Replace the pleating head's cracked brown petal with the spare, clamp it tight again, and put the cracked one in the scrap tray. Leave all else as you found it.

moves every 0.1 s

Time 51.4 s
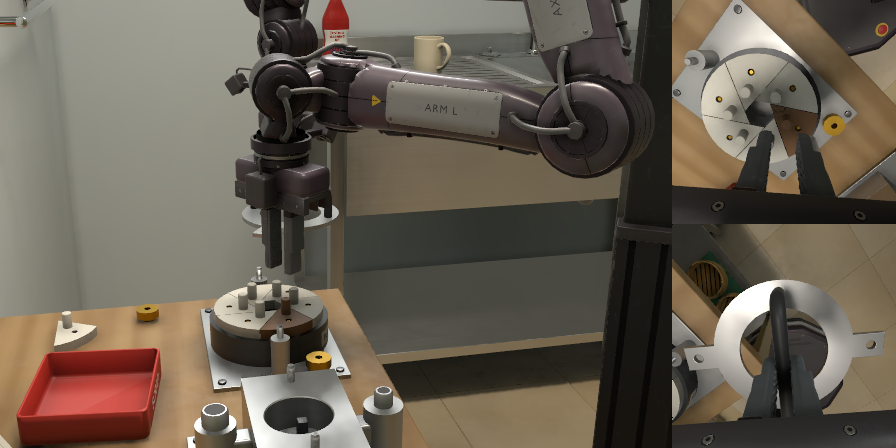C519 R483591551500600500535500594011e519497610 L484596487500600500577500436021e563543450

hold
L502511500500503500500
L503522499500505500500
L503524500
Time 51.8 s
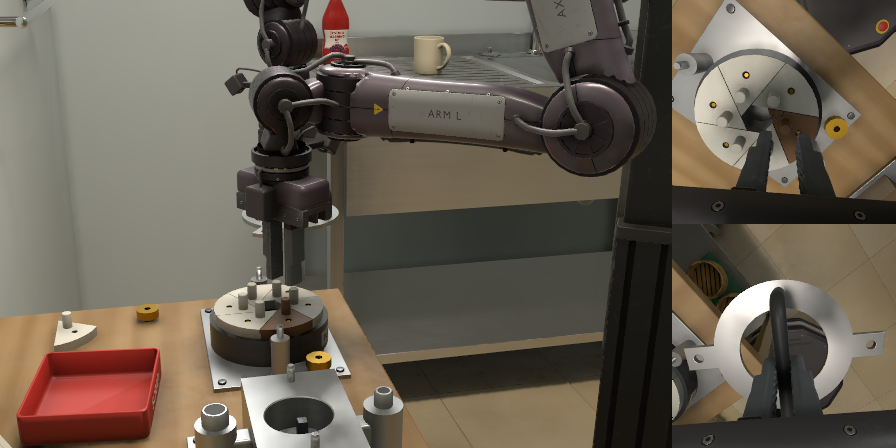C519 R483591551500600500535500594011e519497610 L485601487500600500574500433021e565543454

L502521501
L501517500
L501512500
L501506499
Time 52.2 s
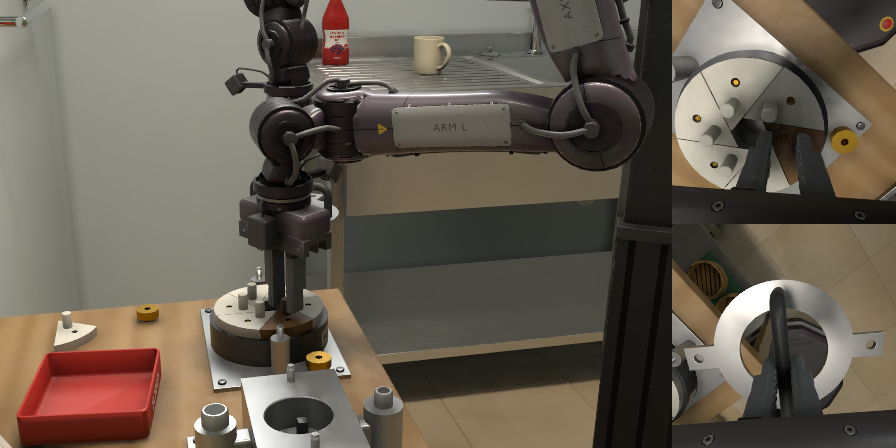C519 R483591551500600500535500594011e519497610 L485609487500600500574500433021e568544462

hold
L501500500500501500500
L501500500500501500479
L501499500
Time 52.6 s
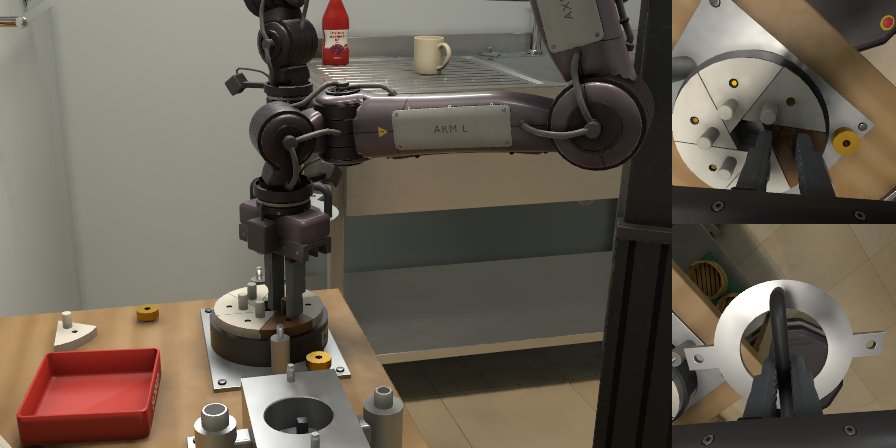C519 R483591551500600500535500594011e519497610 L485610487500600500573500432021e568544462

hold
hold
hold
hold
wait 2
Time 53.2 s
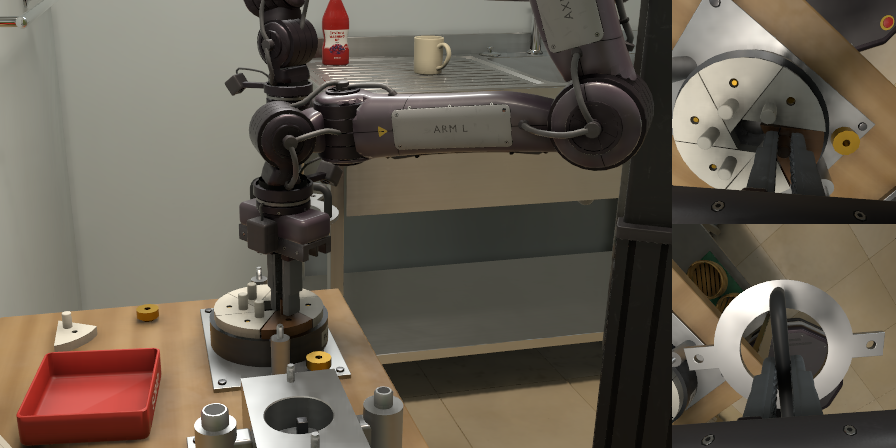C519 R483591551500600500535500594011e519497610 L485609487500600500573500432011e568544462

L501493500
L501485500
L501475500
L499469498
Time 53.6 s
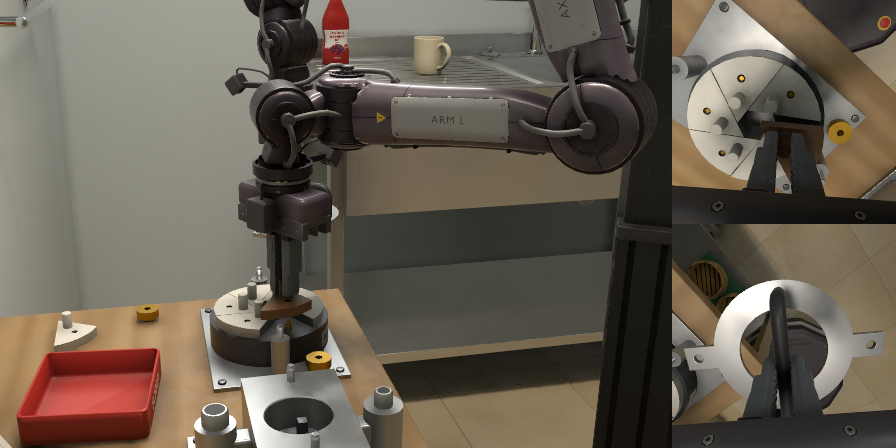C519 R483591551500600500535500594011e519497610 L485601487500600500573500432011e566544456

L484475490
L466485482
L454493476
L449499473
